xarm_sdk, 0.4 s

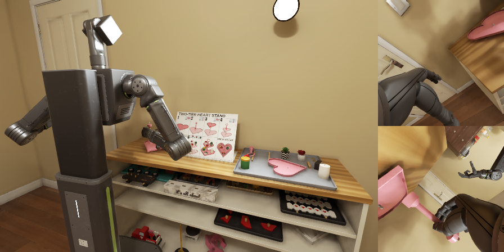R 427 -24 144, 98 18 -1, -18 98 2, 7, tips 13 30 105, 20 49 106, 6 50 105, -9 36 47, -19 35 42. L 298 365 161, 0 0 -100, -100 0 0, 81, tips 13 11 103, 20 -89 104, 5 -90 105, -8 -34 56, -18 -32 50. Base. Camera -690 -647 463, 93 29 -22, 29 -96 -2
right.set_servo_cartesian([426.8, -23.9, 144.4, 114.7, 89.0, 125.2])
right.set_gripper_position(76)
right.move_thumb(12.8, 29.6, 104.9)
right.move_index(19.7, 49.3, 105.6)
right.move_middle(5.5, 49.5, 105.4)
right.move_ring(-8.8, 36.0, 46.6)
right.move_little(-18.5, 35.4, 42.4)
left.set_servo_cartesian([298.3, 365.5, 161.0, 179.9, -0.2, -90.1])
left.set_gripper_position(850)
left.move_thumb(12.7, 10.6, 103.2)
left.move_index(19.7, -89.0, 104.3)
left.move_middle(5.5, -89.5, 105.2)
left.move_ring(-8.3, -33.9, 55.9)
left.move_little(-18.2, -32.4, 50.2)
base.move(0.0, 0.0, 0.0)

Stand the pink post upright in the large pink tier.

right.set_servo_cartesian([516.0, -23.0, 122.5, 116.7, 89.1, 126.8])
right.set_gripper_position(0)
right.move_thumb(13.7, 43.1, 100.2)
right.move_index(19.0, 41.7, 103.7)
right.move_middle(5.1, 44.2, 103.2)
right.move_ring(-9.0, 36.2, 46.3)
right.move_little(-18.2, 35.3, 42.4)
left.set_servo_cartesian([299.8, 365.8, 160.4, 179.9, -0.1, -90.1])
left.move_thumb(12.6, 10.3, 103.3)
left.move_index(19.2, -89.0, 104.3)
left.move_ring(-8.7, -33.8, 56.4)
left.move_little(-18.0, -32.4, 50.1)
